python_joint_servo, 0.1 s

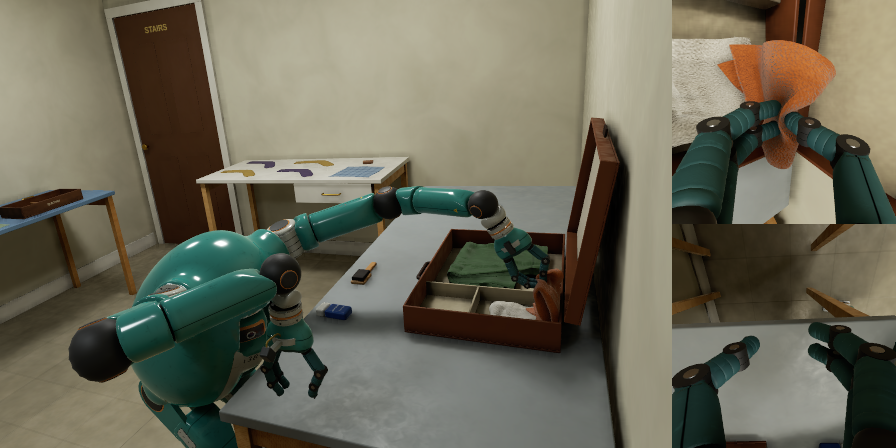R joints 137 91 -82 120 -66 96 55, 431 -254 930, 0 -1 -100, -100 -8 0, 47, tips 0 -33 145, 12 31 147, -12 32 147. L joints 130 62 -89 56 -92 64 29, 794 306 938, 56 4 -82, 82 5 57, 2, tips 0 9 143, 12 -11 145, -12 -9 145. Torso joints 313. Base. Camera 916 -888 1506, -47 82 -31, 88 46 -10
right.servo_j([2.386, 1.584, -1.428, 2.091, -1.156, 1.670, 0.956])
right.gripper.move(0.047)
right.move_thumb(0.000, -0.033, 0.145)
right.move_index(0.012, 0.031, 0.147)
right.move_middle(-0.012, 0.032, 0.147)
left.servo_j([2.271, 1.078, -1.545, 0.973, -1.597, 1.124, 0.505])
left.gripper.move(0.002)
left.move_thumb(0.000, 0.009, 0.143)
left.move_index(0.012, -0.011, 0.145)
left.move_middle(-0.012, -0.009, 0.145)
torso.move(0.313)
base.move(0.000, 0.000, 0.000)

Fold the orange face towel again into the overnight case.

right.move_index(0.012, 0.032, 0.147)
right.move_middle(-0.012, 0.031, 0.147)
left.servo_j([2.265, 1.095, -1.548, 1.011, -1.589, 1.147, 0.521])
left.gripper.move(0.000)
left.move_thumb(0.000, -0.018, 0.126)
left.move_index(0.012, 0.011, 0.134)
left.move_middle(-0.012, 0.013, 0.134)
